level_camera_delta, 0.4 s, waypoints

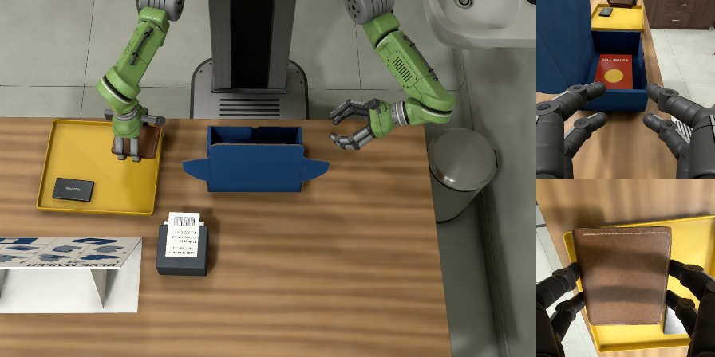R -279 1465 733, -1 100 -1, -12 -1 -99, 82, tips 18 -50 147, 18 48 147, -18 47 147, -18 -50 147. L 232 1427 757, -88 47 -2, -1 1 100, 40, tips 18 28 146, 18 -28 147, -18 -28 147, -18 28 147. Base. Camera 2399, 4 92 40, 100 -4 0

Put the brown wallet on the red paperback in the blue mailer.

R655497493500489499485t500523498i500465494m500464494r500539494 L500500500t500500500i500500500m500500500r500500500
